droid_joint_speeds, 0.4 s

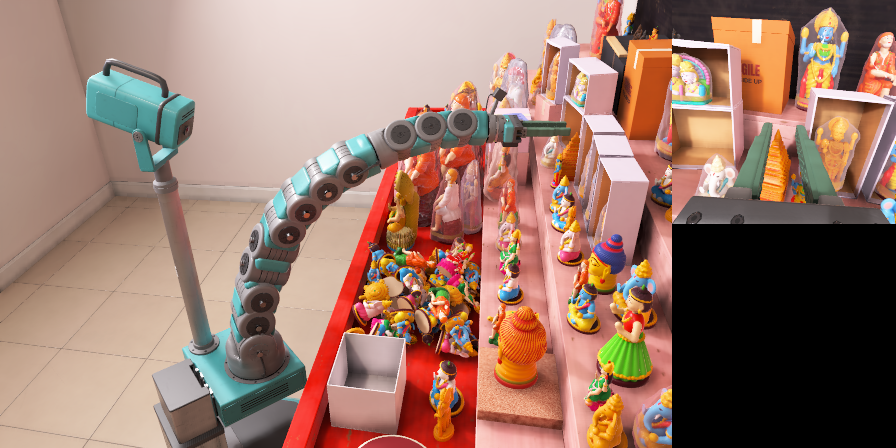R joints 11 9 6 12 126 -8 42, 752 -366 336, 80 -60 -4, -60 -80 -1, 29. Torso joints 202. Camera -332 -1190 851, 43 76 -50, 85 -53 -7

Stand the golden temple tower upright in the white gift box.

[-0.20, 0.12, 0.06, -0.16, 0.19, -0.13, -0.34, 0.64, 0.000]
